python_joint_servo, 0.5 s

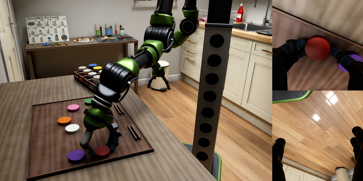R joints 3 -9 66 -9 -97 3, 246 -268 661, -2 -16 -99, 100 -1 -2, 126, tips 0 -75 146, 12 74 147, -12 74 147. L joints 84 13 75 20 -54 147, 161 738 845, -2 -2 -100, 53 85 -3, 42, tips 0 31 145, 12 -28 147, -12 -28 147. Torso joints 735. Base. Camera -155 1281 1308, 32 -86 -39, -94 -35 0
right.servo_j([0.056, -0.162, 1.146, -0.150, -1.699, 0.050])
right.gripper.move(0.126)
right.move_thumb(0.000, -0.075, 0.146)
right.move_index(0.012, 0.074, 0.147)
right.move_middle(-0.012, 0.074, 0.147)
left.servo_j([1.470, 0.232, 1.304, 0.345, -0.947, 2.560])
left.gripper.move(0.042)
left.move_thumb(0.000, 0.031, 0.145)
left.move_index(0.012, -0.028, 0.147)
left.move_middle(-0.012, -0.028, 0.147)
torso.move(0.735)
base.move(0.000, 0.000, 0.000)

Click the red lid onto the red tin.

right.servo_j([0.057, -0.162, 1.145, -0.150, -1.698, 0.049])
left.servo_j([1.428, 0.136, 1.643, 0.339, -1.201, 2.581])
left.gripper.move(0.026)
left.move_thumb(0.000, 0.008, 0.138)
left.move_index(0.012, -0.009, 0.141)
left.move_middle(-0.012, -0.008, 0.141)
